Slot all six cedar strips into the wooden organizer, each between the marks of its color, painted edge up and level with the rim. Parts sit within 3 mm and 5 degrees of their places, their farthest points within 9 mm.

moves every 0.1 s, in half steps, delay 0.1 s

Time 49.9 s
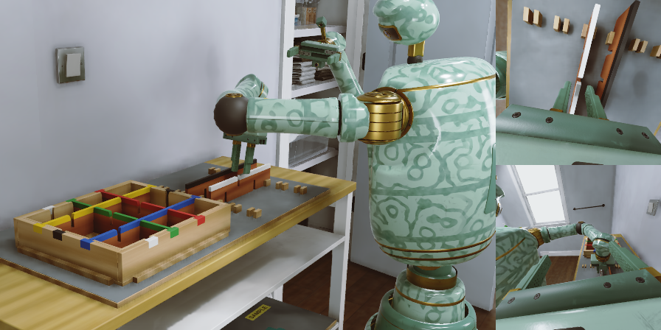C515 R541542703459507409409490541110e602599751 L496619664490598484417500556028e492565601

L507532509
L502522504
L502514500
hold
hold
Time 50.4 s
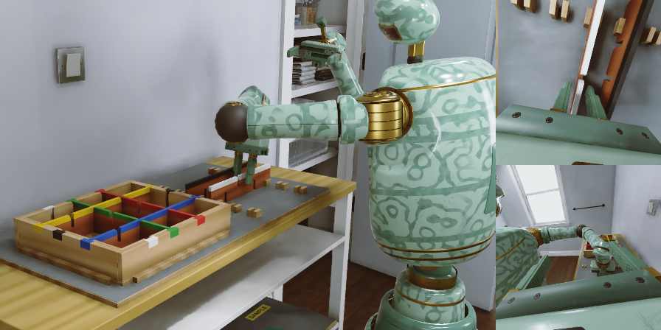C515 R541542703459507409409490541110e602599751 L497625665490598484417500556028e493569603

hold
L500498500500500500472
hold
hold
hold
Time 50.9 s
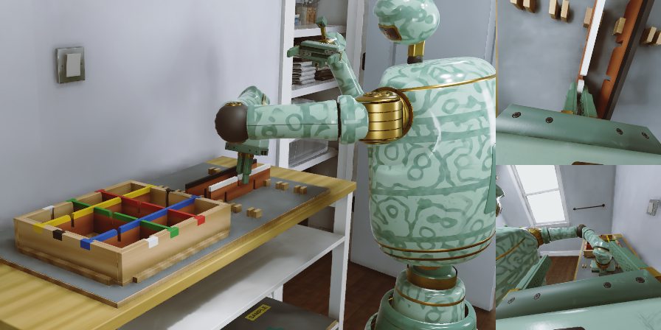C515 R541542703459507409409490541110e602599751 L497625666490598484417500556007e493569603

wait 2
L502488498
L502472498
L502448500
L502428498
L497416494500502500500
L491418485500506500500
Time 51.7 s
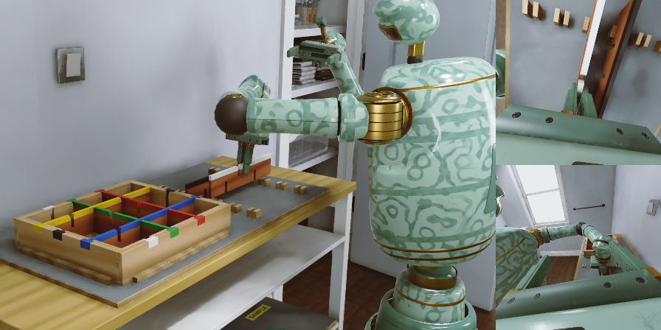C515 R541542704459507409409490541110e602599751 L497613665489598484417500556007e492560602

L475438464498514500500
L459462441498524500500
L445482422500532500500
L438494413500536500500
L434498407500540500500
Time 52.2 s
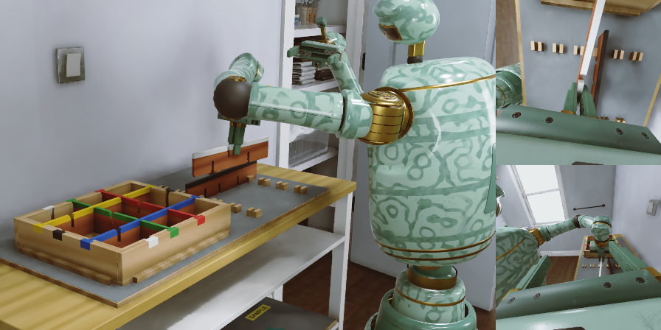C515 R541542704459507409409490541110e602599751 L487601652487598487430500571007e493552584

L434498407498540500500
L434498409498540500500
L434500409500540500500
L434500409500540500500
L434498409500540500500
